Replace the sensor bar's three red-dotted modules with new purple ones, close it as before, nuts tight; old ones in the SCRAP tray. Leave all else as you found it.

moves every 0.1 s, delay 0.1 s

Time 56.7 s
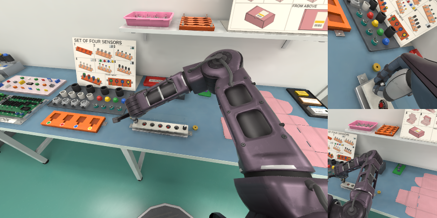C547 R468616339500600499462501593009t514529604i520545606m505556604r492534551l482533546e538542316 E488546

R498477502r500500498l500501498
R490484504r500500498
R477493508t500504499r500501498
R467509510l500501499e472521502
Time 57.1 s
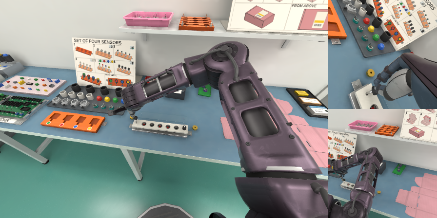C547 R465609341500600499463501593003t513533603i519541605m505556604r492534549l482534544e537538315 E488546

R464525510t499499502i501501500m500498501r500500507l500499506e467532502
R473537508e472533500
R484540504t500501501m500497501e480530499
R494533501t500504500m500496500e489523499
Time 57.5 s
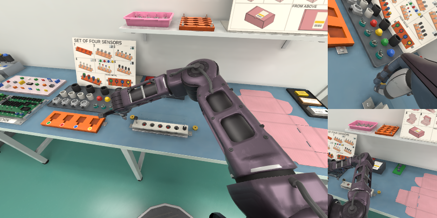C547 R454619344500600499462501593003t512532604i520542605m505555605r492534555l482533549e526547315 E488546

R498523499m500496500
R500512499t500503500m500496500
Rm500496500
Rm500496500
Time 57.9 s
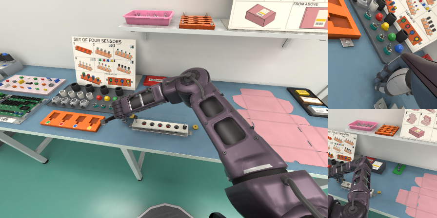C547 R453627345500600499463501593000t512535605i520543605m505550605r492534556l482533550e523553315 E488546

Rt500499500i500501500m500498500
R500495499t500484500i500515500m500511500
R500489499t500482500i500517500m500514500
R500481499i500515500
